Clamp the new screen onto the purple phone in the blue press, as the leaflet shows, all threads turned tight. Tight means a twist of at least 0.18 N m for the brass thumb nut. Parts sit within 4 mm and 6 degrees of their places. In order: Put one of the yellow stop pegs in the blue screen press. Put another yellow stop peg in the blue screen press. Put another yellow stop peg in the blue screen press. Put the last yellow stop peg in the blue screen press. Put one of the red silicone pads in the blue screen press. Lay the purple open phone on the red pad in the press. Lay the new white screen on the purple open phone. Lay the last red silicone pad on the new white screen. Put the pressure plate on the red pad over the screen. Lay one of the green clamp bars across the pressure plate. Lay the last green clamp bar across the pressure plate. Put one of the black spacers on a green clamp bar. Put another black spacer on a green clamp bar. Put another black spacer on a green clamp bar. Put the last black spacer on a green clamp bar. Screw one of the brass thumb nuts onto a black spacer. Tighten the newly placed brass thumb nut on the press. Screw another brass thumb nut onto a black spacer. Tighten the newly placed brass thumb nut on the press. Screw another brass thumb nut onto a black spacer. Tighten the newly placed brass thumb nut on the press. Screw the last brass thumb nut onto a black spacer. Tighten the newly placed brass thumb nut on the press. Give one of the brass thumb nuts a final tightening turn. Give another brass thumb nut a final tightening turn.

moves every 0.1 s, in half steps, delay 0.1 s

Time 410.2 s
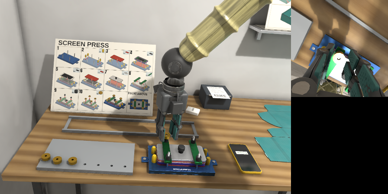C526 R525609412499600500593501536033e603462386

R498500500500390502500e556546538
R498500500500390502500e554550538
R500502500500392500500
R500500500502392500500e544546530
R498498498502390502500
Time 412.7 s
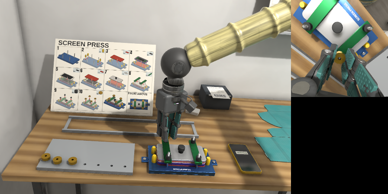C526 R525609412499600500408499462021e633497406

R500500500498606498500e485472491
R500500500498604498500
R500500500500606498500e482470489
R500498500500606498500
R500498500498606498500e478466484
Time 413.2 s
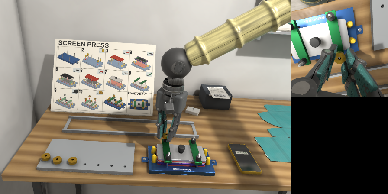C526 R525609412498600500417499556021e629490403

R500498500498608498500
R500498500498610498500e471460481
R500498500498610498500e469460481
R500498500498610498500e463458478
R500498500498610498500e458456475
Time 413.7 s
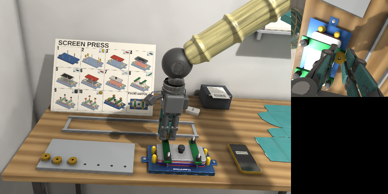C526 R525609412498600500503501600021e622480398

R500498500499610496500e454454472
R500498500499612496500
R500498500500612498500e446452462
R500498500500610498500
R500498500500610498500
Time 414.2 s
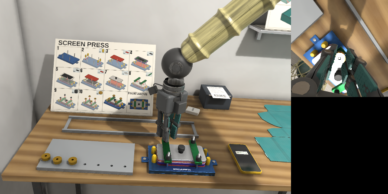C526 R525609412498600500588502548021e610468390

R500498500498610498500e433456454
R500498500499612496500e432462456
R502498500501610496500
R502498500500610498500e425466449
R500498500500612498500
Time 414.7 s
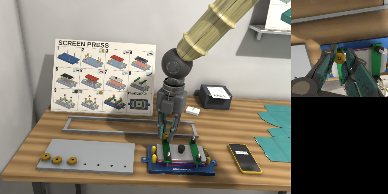C526 R525609412498600500587502450021e592457379

R502498500499610496500e427476449
R502498500499610496500
R502498500501600496500e437486455
R502498500500560498500
hold
